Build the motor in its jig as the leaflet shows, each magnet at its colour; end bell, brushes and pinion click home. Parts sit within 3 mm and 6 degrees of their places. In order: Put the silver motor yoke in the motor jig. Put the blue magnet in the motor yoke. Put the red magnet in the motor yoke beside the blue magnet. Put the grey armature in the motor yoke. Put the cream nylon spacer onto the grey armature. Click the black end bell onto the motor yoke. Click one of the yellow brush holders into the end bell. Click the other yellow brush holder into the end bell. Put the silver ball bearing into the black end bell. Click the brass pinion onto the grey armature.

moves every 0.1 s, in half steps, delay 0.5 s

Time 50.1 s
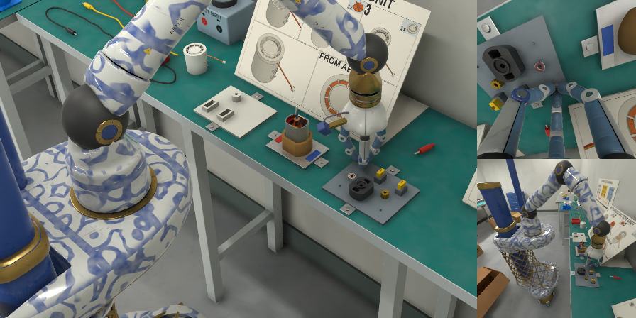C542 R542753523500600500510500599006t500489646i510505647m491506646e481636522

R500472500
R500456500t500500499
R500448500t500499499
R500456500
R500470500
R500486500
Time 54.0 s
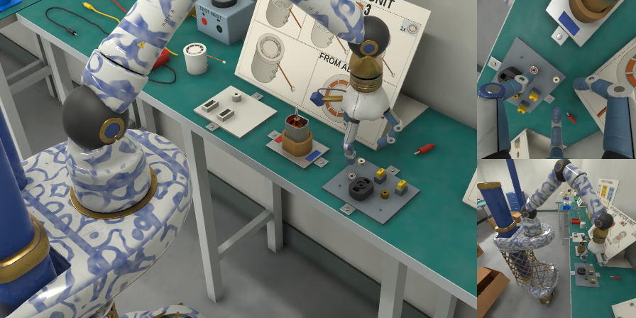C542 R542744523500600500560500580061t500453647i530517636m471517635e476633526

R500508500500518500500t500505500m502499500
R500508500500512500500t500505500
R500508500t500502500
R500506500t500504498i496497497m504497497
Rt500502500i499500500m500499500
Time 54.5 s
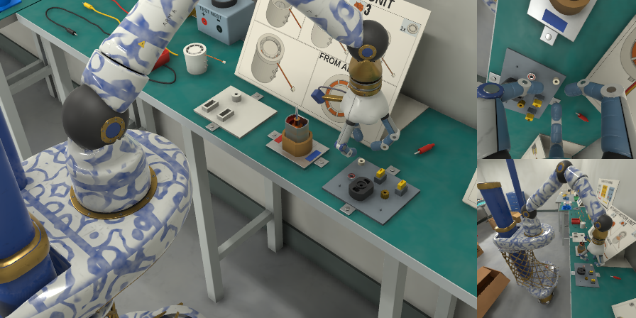C542 R542747523500600500576500565033t500471633i519511633m480511633e476635528

Rt500502500i498499499m502498499
Rt500504499i495497498m505497498
Rt500501501i501501501m499501501
R500502498
R498516498i504502502
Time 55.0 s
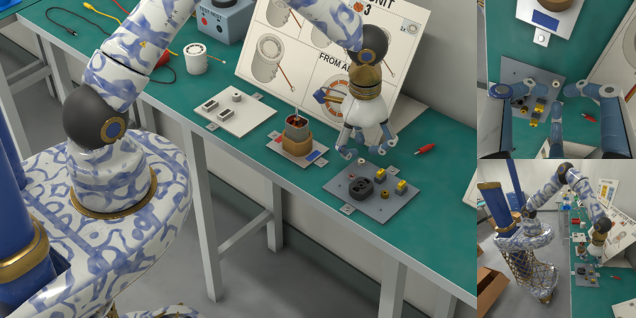C542 R542749523500600500582500557025t500478632i517510632m483510632e477636529

R498530498t500499500
R500534498
R500534500
R500526500
R500518500
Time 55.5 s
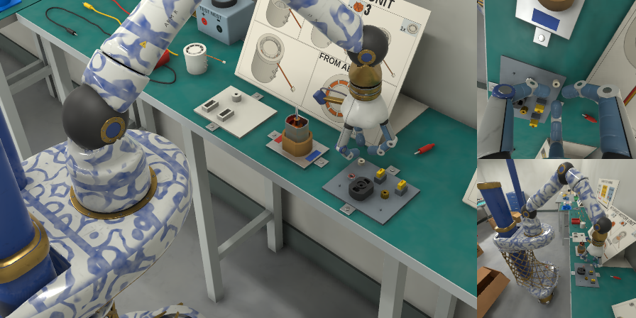C542 R542750523500600500582500557021t500481633i516510632m484509632e477636529

R500508500
hold
hold
R500502500t500505501i496498501m504498501
R500500500
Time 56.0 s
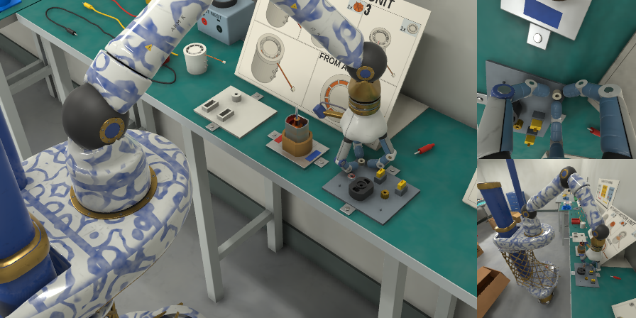C542 R542758523500600500582500557023t500480632i517510632m483510632e481641529

Rm504498500
Rt500504500i496498500m505498500
Rt500504500i496498500m505497500
Rt500504500i496498500
Rt500499500i499499499m501499499
Rt500501498i496498497m503498497
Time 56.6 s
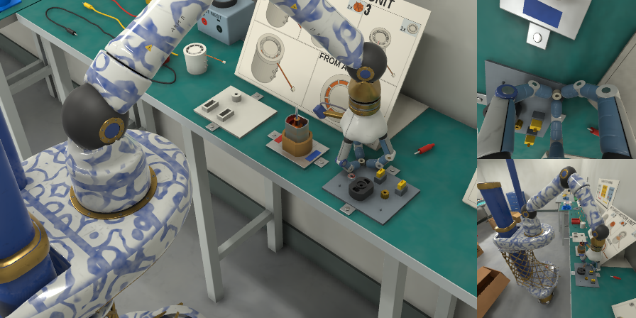C542 R542758523500600500582500557016t500485632i514508633m486508633e481641529

hold
Ri497498498
hold
hold
R498486500502502500500e493496505
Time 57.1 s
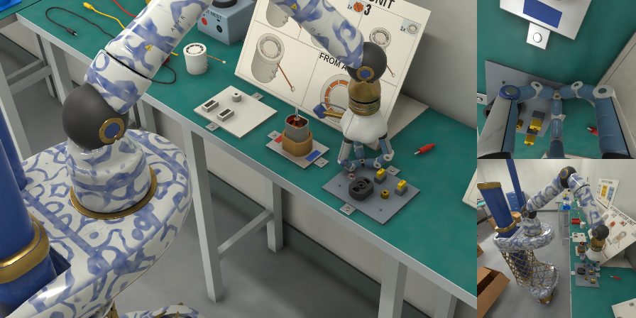C542 R542758523500600500582500557010t500487633i512507633m489506633e481641529

R496470501502504500500e483486504
R484448509500510500500e469468503
R468434516500516500500
R447428525500520500500
R434430531500522502500
R425434535500522502500
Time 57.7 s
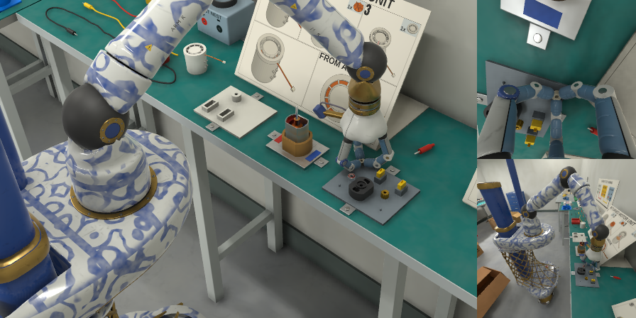C542 R542757523500600500583500556009t500487632i512506632m489506632e480640530

R420442538500522502500
R420450538500522502500
R429460534500520502500
R450480524500514502500e455484500
R470500516e478498507
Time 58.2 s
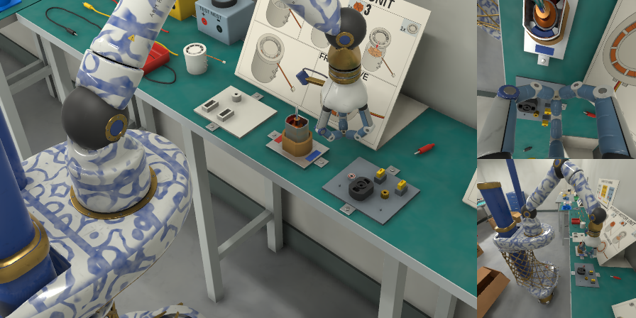C542 R533741527501600501589499545009t500487632i512506632m489506632e465627530

R488506508500502502500
R496502501
R498500500500500502500
R500500500
hold
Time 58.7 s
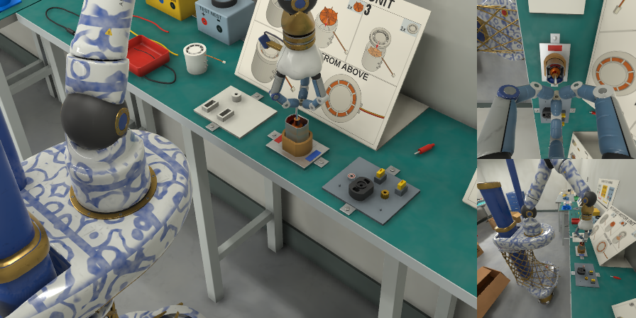C542 R512728537501600501597499525009t500487632i512506632m489506632e446617528

hold
R500502502
R502506502
R502508502
R500508500
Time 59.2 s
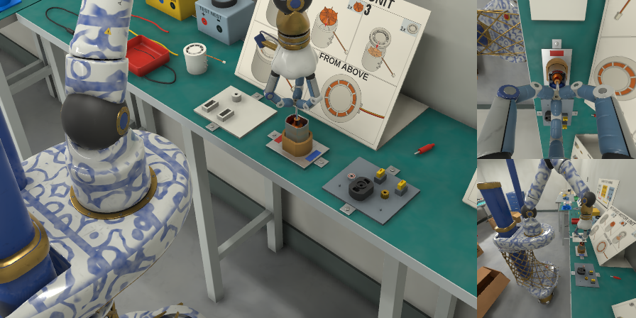C542 R510728538500600500597500525009t500487632i512506632m489506632e445617529

R500508500
R500510500
R500510500
R500510500
R500510500
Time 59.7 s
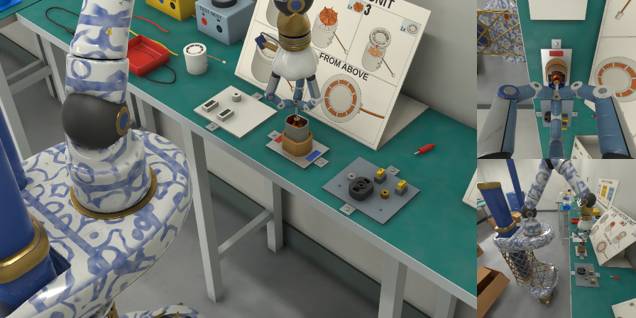C542 R510730538500600500597500525009t500487632i512506632m489506632e446618530

R500510500
R500510500
R500510500
R500510500
R500510498
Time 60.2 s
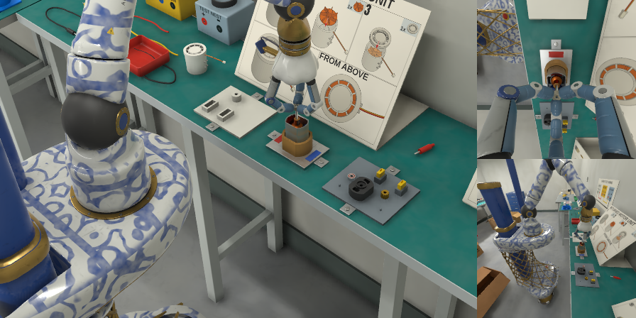C542 R510732538500600500597500525009t500487632i512506632m489506632e447619531

R500508498
R500508500
R500510500
R500510500
hold
